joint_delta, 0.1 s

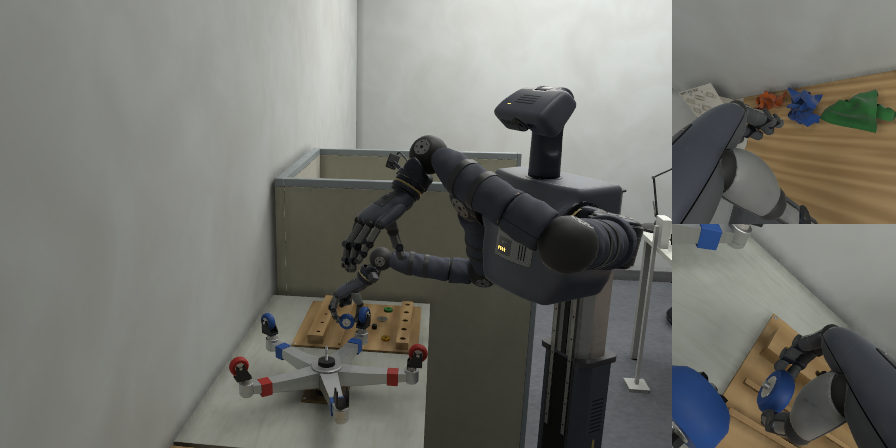R joints -31 20 49 106 39 -59 -6, 262 -587 844, 0 0 -100, 85 -52 0, 41, tips 15 18 124, 24 74 125, 6 74 125, -10 42 57, -22 41 51. L joints 103 32 -73 103 71 -98 66, 546 95 1280, 0 0 -100, -100 0 0, 96, tips 15 12 123, 21 -106 124, 4 -106 125, -13 -107 122, -28 -104 102. Torso joints 791. Base. Camera 1134 1150 1672, -42 -87 -26, -90 43 0

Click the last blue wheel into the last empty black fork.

R496541483561538445495485t502531492i498485496m500485495r500500500l500501499 L499500500500500501500500 B500500500
